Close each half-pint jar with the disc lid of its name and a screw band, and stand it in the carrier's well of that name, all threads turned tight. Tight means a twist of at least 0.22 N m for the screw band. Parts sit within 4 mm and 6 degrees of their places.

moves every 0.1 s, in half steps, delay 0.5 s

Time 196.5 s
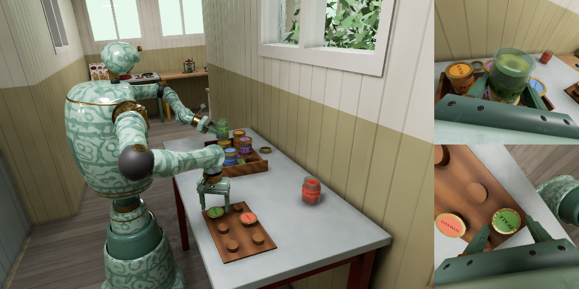C523 R490657460500600501402500518077e444578408 L503623578592534478477500403067e415581647

R497500499500500500477
hold
hold
hold
hold
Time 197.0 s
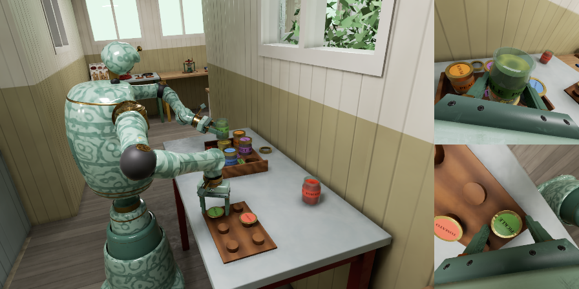C523 R490660460500600501402500518077e445578408 L503623578592534478477500403067e415581647

R500500500500500500491
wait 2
R500486500
R501476502
R510474509500496500500
R522476521500490500500
R543468543500480500500
R556460564500472500500
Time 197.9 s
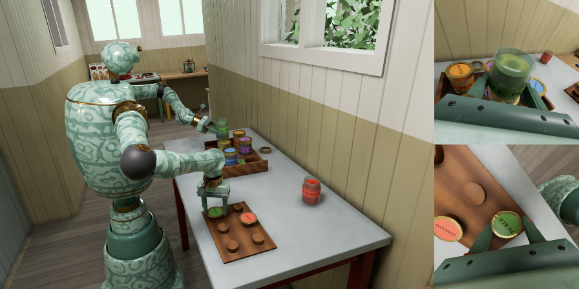C523 R490660460500600501402500518062e445578408 L503623578592534478477500403067e415581647

R559452577500468500500
R552446587500466500500
R541444591500466500500
R533442597499464498500e581472562
R521442599501466497500e573464568
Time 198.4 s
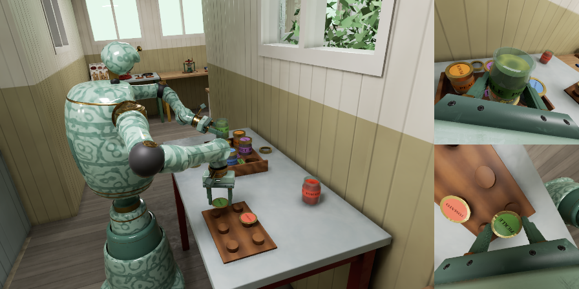C523 R497652466500600501400499508062e451577410 L503623578592534479477500403067e415581647

R512440599502466499500e565462571
R501444599500466500500e557468572
R496442601500466500500
R491442601502468499500
R486444598502470499500
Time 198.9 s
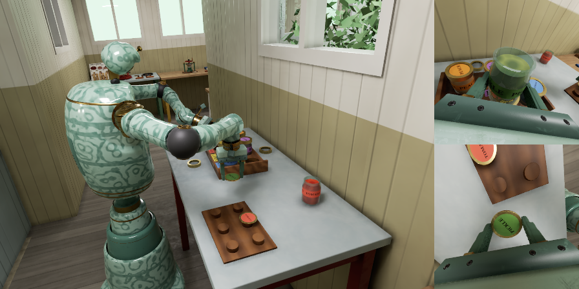C523 R508638490500600500403500477062e474572424 L503623578592534479477500403067e415581647

R484442599502468499500
R486442598500468500500
R487442600500468500500
R485444601502468499500
R485444601502468499500
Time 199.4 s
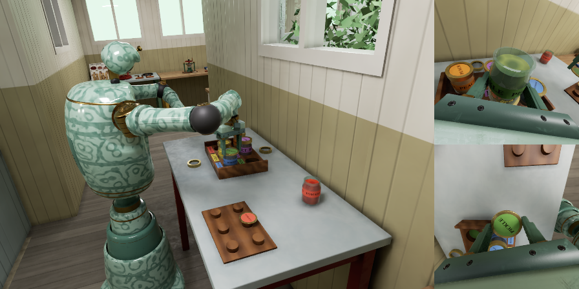C523 R508623517500600500414500449062e489563444 L503623578592534478477500403067e415581647

R486444598502468499500
R485446601502466499500
R486452603502464499500
R487466600502464499500
R488482591502462499500
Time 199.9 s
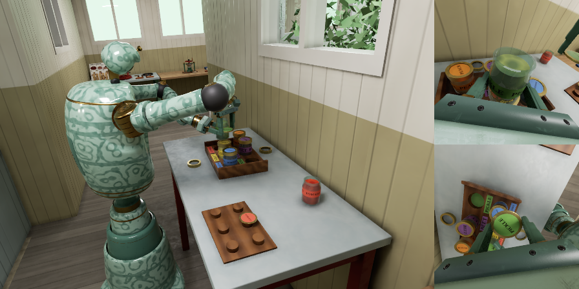C523 R504608543500600499433500426062e496553468 L503623578592534479477500403067e415581647

R489510569502464499500
R494534543502470499500
R499540518502484499500
R500532504
R499518498
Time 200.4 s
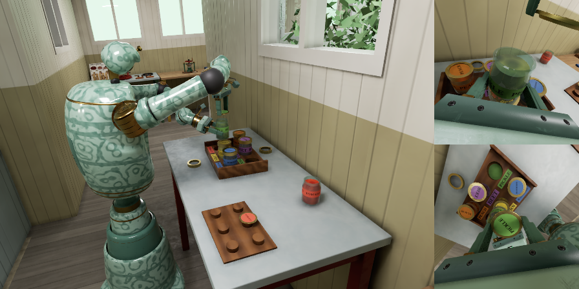C523 R500597570500600499460499408062e493545495 L503623578592534479477500403067e415581647

R499506498
hold
hold
R498510496498500501500
R497520497496500502500
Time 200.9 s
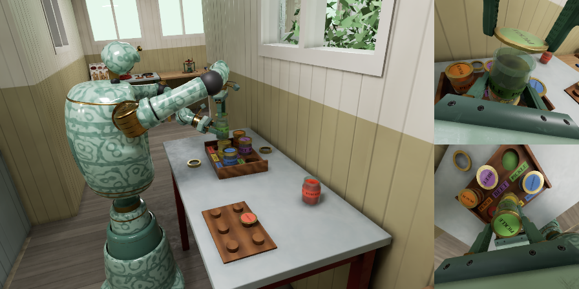C523 R499604579500600500477500403062e492548505 L503623578592534478477500403067e415581647

R497522499
R497516499
R499510498
R499506498
hold
R497504499500500500526
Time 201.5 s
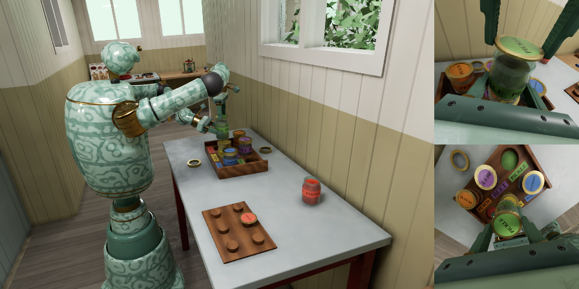C523 R499607578500600499476499403062e493550506 L503623578592534478477500403067e415581647

hold
hold
hold
hold
hold
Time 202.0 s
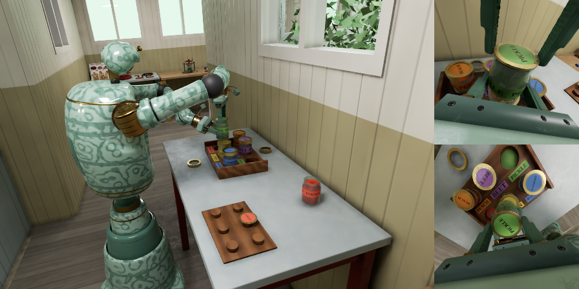C523 R499609578500600499476499403062e493551506 L503624578591534478477499403067e415581647

R498490501
R498478501 L498498501
R496460500500496500500 L498498512500498500500
R488448498500494500500 L496498528500494500500
R476454495500492500500 L494496554500488500500
R461470494500490500500 L495496578500482500500
R444496490500490500500 L496496597499478498500
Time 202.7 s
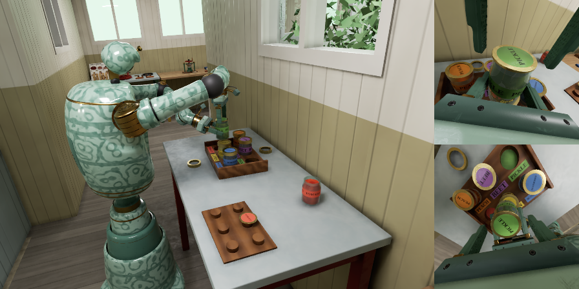C523 R499609578499600499476499403088e493551506 L503623578592534478477500403067e415581647

R433520489500490500500 L495498606501478497500
R430540487500490500500 L492498607502478499500
R430550487500490500500 L493498604500478500500
R432558487500492500500 L495498593500478500500
R437562489500492500500 L495498578500482500500e472488516
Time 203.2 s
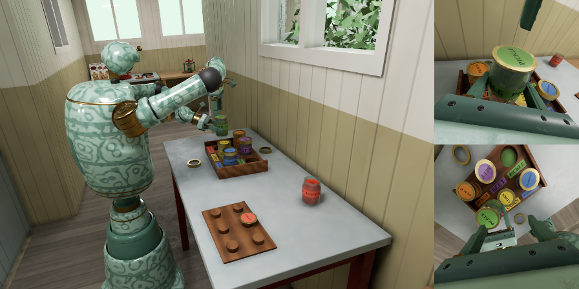C523 R493599577500600499483499401088e491545505 L502623592593534488487500401067e410580651

R444566490500490500500 L495498552500488500500e484490509
R451572490500490500500 L497496529502492499500
R458578491500490500500 L499498513
R465580493500492500500 L500496504
R472582494500492500500
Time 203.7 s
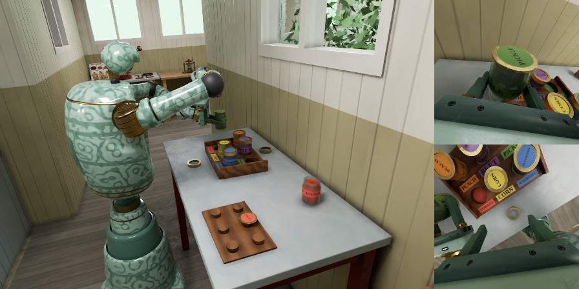C523 R475612574500600499491499400088e493550503 L501624618594534506507500400067e398580658

R476584495500492500500
R483584496500490500500
R490580497500492500500
R495570498502494499500
R497556497502494499500
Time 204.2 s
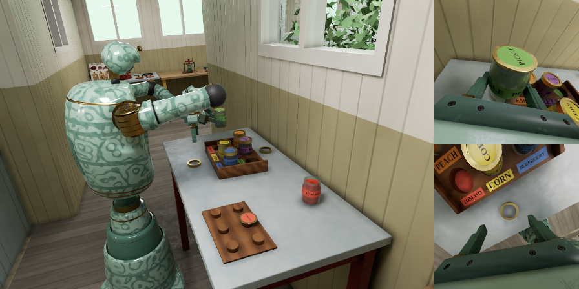C523 R464632572501600499500499400088e495560507 L500624625593534511511500401067e396579659

R499536498
R500518500
R500508500
R499504498
hold
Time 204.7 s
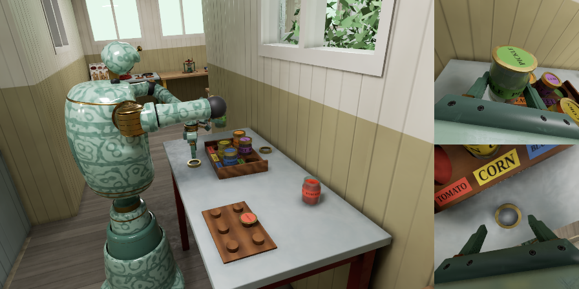C523 R461652572500600500507499400088e494573511 L500624625593534511511500401067e396579659

hold
hold
R497508497
R494518496
R491528495501500502500
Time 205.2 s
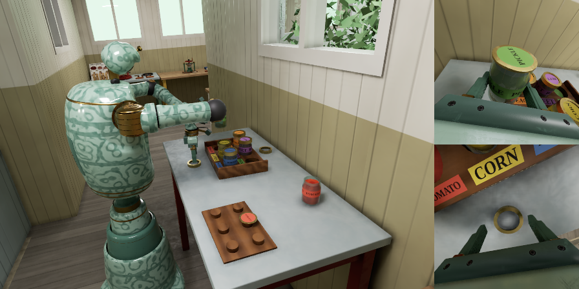C523 R461657572500600500508500400088e494577511 L500623625593534511511500401067e396579659

R492534497
R496530495
R498518496
R499508498
R498504501
Re499508498
